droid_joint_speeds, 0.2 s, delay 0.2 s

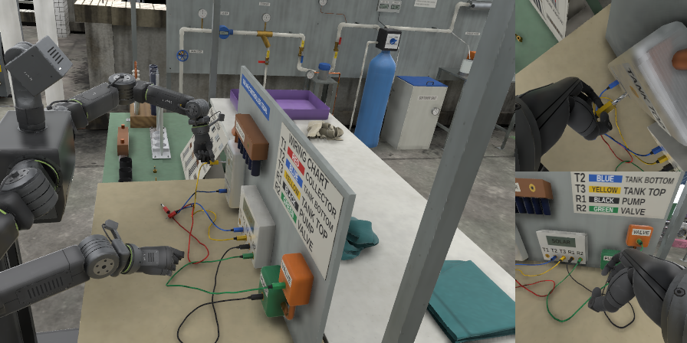R joints 113 122 -115 142 -98 34 -138, 372 -307 190, 29 60 -74, 96 -20 21, 15, tips 14 20 91, 14 59 91, 6 36 62, -8 34 55, -18 33 50. L joints 105 55 -107 93 -72 67 -48, 566 211 180, 20 -81 -55, 0 -56 83, 4, tips 15 -27 91, 15 -48 92, 6 -38 53, -9 -36 46, -19 -36 42. Torso joints 675. Base. Camera 316 -1147 879, 26 85 -46, 96 -25 10

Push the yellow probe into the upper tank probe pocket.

[0.00, 0.01, 0.00, 0.00, 0.01, 0.00, -0.01, 0.82, 0.000, 0.000, 0.000, 0.000, 0.000, 0.000, 0.000, 0.000, 0.000, 0.000, 0.000, 0.000, 0.000, 0.000, 0.000, 0.00, 0.00, 0.00, 0.00, 0.01, 0.01, -0.02, 1.00, 0.000, 0.000, 0.000, 0.000, 0.000, 0.000, 0.000, 0.000, 0.000, 0.000, 0.000, 0.000, 0.000, 0.000, 0.000, 0.000, 0.000, 0.000, 0.00]
